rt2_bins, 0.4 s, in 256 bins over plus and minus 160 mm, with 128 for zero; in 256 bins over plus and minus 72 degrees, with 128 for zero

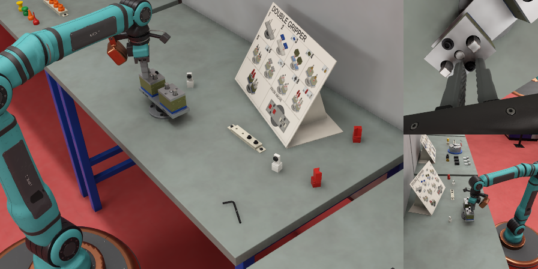R 537 146 123, 1 0 -100, -50 -86 0, 14. Base. Camera -164 -1333 1119, 41 67 -62, 82 -57 -8

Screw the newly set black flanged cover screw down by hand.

0 128 128 128 128 128 44 254 128 128 128
